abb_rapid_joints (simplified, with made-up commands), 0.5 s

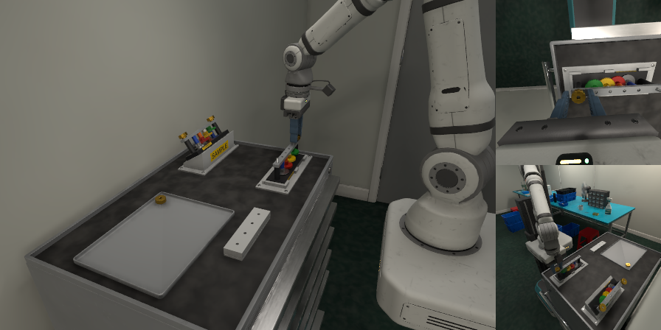R joints 23 11 119 0 50 156, 447 -167 82, 0 0 -100, -1 100 0, 34. Torso joints 517. Base. Camera 207 726 457, 36 -81 -46, -92 -40 -2
MoveAbsJ [23.4,10.9,118.8,0.1,50.2,156.2], v10, fine, tool0;
g_MoveTo 34.4;
Set_torso [517.2];
Set_base [0.0,0.0,0.0];

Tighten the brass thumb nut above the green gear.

MoveAbsJ [23.4,10.9,118.7,0.1,50.4,96.1], v10, fine, tool0;
